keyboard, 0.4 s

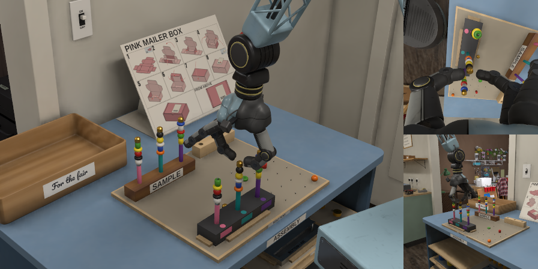R 95 737 1201, -6 100 5, -83 -8 56, 22, tips 0 -24 157, 30 124 157, 0 21 160, -30 125 157. Camera 919, 1 49 87, 100 -1 0

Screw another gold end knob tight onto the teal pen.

> a1 s1 q40 x1
